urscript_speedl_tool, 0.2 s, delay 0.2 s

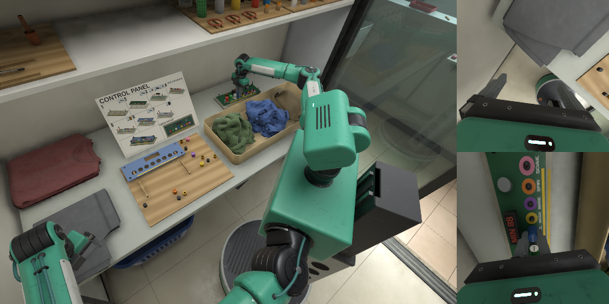R 120 853 1148, 0 100 0, 63 0 -78, 19. L -379 731 141, -1 100 0, 41 0 91, 110. Base. Camera 1752, 5 78 62, 100 -6 0

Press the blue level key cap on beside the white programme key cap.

speedl(in_tool([-0.002, 0.002, 0.019, 0.00, 0.00, 0.00]), a=5) # right
rq_move(255) # right
speedl(in_tool([-0.001, -0.002, 0.000, 0.00, 0.00, 0.00]), a=5) # left
rq_move(0) # left
set_base([0.000, 0.000, 0.00])
